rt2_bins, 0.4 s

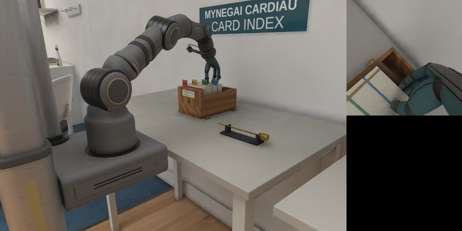R 625 194 132, -24 2 -97, 97 -2 -24, 20, tips 13 25 104, 18 57 106, 3 58 105. Base. Camera -198 -638 344, 56 77 -30, 80 -60 -4

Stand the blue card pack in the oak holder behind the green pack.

0 128 128 128 128 128 128 187 127 120 130 128 137 130 128 133 129 128 128 128
